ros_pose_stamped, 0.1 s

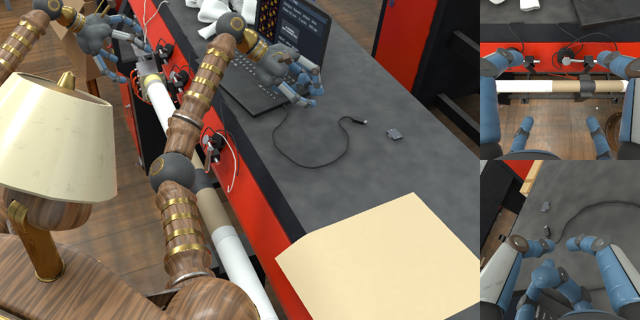R 851 -166 1458, 13 -78 -61, -17 59 -79, 0, tips 0 -25 178, 28 0 179, 0 -26 113, -28 0 179. L 894 446 1409, 50 -50 -71, -15 -85 50, 160, tips 0 90 179, 89 0 179, 0 -90 179, -89 0 179. Camera -248 -424 2295, 66 28 -70, 40 -92 1
right_pose: {position: {x: 0.8507, y: -0.1661, z: 1.4582}, orientation: {x: -0.106, y: 0.891, z: -0.440, w: 0.018}}
right_gripper: {position: 0.0000}
right_thumb: {thumb_x: 0.0000, thumb_y: -0.0249, thumb_z: 0.1784}
right_index: {index_x: 0.0277, index_y: -0.0001, index_z: 0.1789}
right_middle: {middle_x: -0.0001, middle_y: -0.0260, middle_z: 0.1130}
right_ring: {ring_x: -0.0275, ring_y: 0.0001, ring_z: 0.1788}
left_pose: {position: {x: 0.8938, y: 0.4465, z: 1.4093}, orientation: {x: 0.924, y: -0.001, z: 0.270, w: 0.271}}
left_gripper: {position: 0.1599}
left_thumb: {thumb_x: 0.0000, thumb_y: 0.0897, thumb_z: 0.1787}
left_index: {index_x: 0.0891, index_y: 0.0003, index_z: 0.1788}
left_middle: {middle_x: -0.0001, middle_y: -0.0897, middle_z: 0.1791}
left_ring: {ring_x: -0.0890, ring_y: 0.0002, ring_z: 0.1788}

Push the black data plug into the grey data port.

right_pose: {position: {x: 0.8872, y: -0.2000, z: 1.4444}, orientation: {x: -0.071, y: 0.896, z: -0.437, w: 0.021}}
right_thumb: {thumb_x: 0.0000, thumb_y: -0.0250, thumb_z: 0.1785}
right_index: {index_x: 0.0275, index_y: -0.0002, index_z: 0.1788}
right_middle: {middle_x: -0.0001, middle_y: -0.0261, middle_z: 0.1130}
right_ring: {ring_x: -0.0283, ring_y: 0.0001, ring_z: 0.1792}
left_pose: {position: {x: 0.8940, y: 0.4462, z: 1.4094}, orientation: {x: 0.924, y: -0.001, z: 0.269, w: 0.271}}
left_index: {index_x: 0.0892, index_y: 0.0004, index_z: 0.1789}
left_middle: {middle_x: -0.0002, middle_y: -0.0903, middle_z: 0.1790}
left_ring: {ring_x: -0.0894, ring_y: 0.0001, ring_z: 0.1787}
